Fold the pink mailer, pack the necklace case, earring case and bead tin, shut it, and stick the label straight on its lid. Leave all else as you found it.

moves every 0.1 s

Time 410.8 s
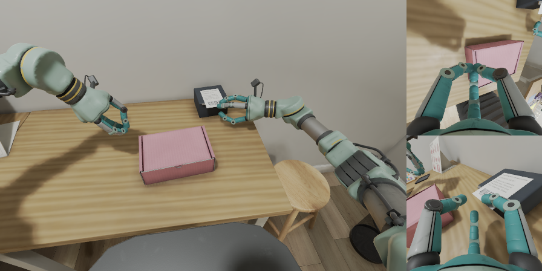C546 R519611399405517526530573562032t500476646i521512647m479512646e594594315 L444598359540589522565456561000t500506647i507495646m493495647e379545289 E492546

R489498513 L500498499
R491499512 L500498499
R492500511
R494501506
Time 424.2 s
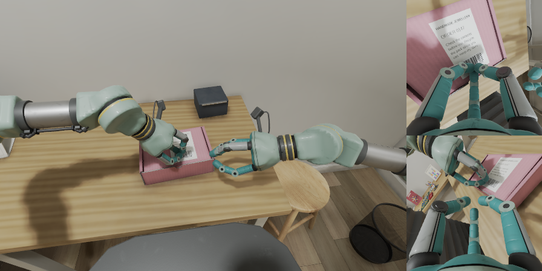C546 R511598333407535513537589528018t500484646i515509647m485508647e629574295 L485610346542587526582451529000t500508645i506496646m493496645e395550305 E492546

L500508498
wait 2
Lt500498500i497501499
hold
Lm503500499
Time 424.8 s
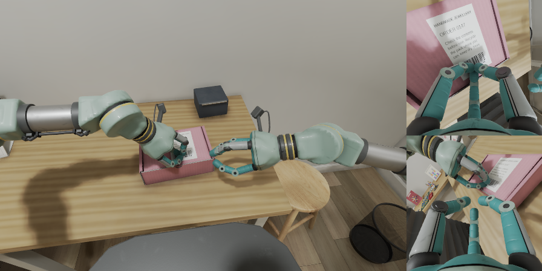C546 R511598333407535513537588528018t500484646i515509647m485508647e629573295 L485612345542587526582451529000t500508646i506496646m493496645e395552305 E492546

Lt500498499
R500497499t500495501i504502500m497502500 L499497499
R503490500t500490501i508505500m492505500 L499485499t500504500i502498500m498497501
R508482501t500491500 L496472497t500513501i511493501m489492502
R511475501 L486462493t500519501i517490501m484490501
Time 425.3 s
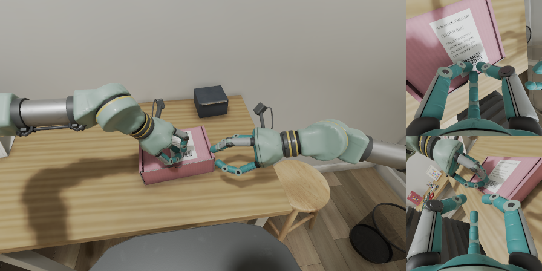C546 R512595333407535513537589528032t500475647i521512647m479512647e630572294 L484608345542587526582451529009t500513646i509494646m490493646e394549304 E492546

R511474501 L473462487m486492501
R508479500 L457464481
R504486501 L447468476t500502500m496499500
R501493500 L445471475m499500500
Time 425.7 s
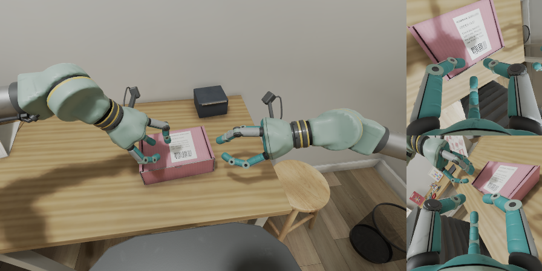C546 R516588334407535513537588528037t500474647i523513647m477513647e632568292 L470595339542587526582451529040t500527646i523486647m476485647e383542295 E492546

L451475477i500500499
L468483485m500501500
L484491492t500499500i500501500
Li500501500m501501499
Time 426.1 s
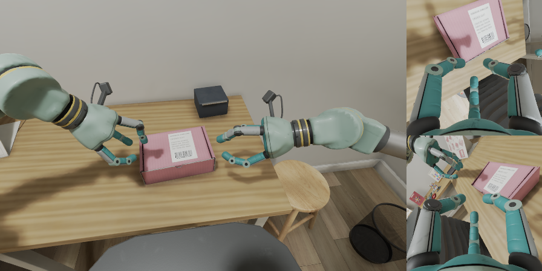C546 R516588335407535513537588528037t500474647i523513647m477513647e632568293 L459590334542587526582451529039t500527646i523486647m476486647e374540283 E492546

hold
Lm501501500
hold
hold
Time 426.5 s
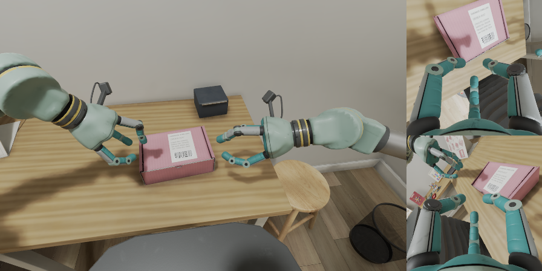C546 R516588334407535513537588528037t500474647i523513647m477513647e632568292 L459590334542587526582451529038t500527646i523487647m477487647e374540283 E492546

hold
hold
hold
hold
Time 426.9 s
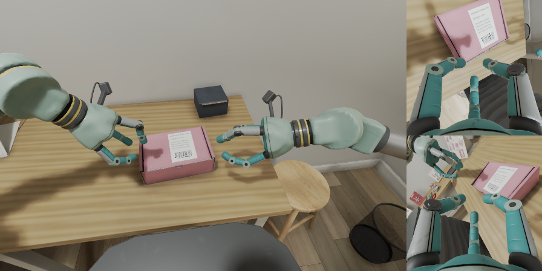C546 R516588334407535513537588528037t500474647i523513647m477513647e632568292 L459590334542587526582451529038t500527646i523487647m477487647e374540283 E492546

hold
hold
hold
hold
hold
L500499499
done
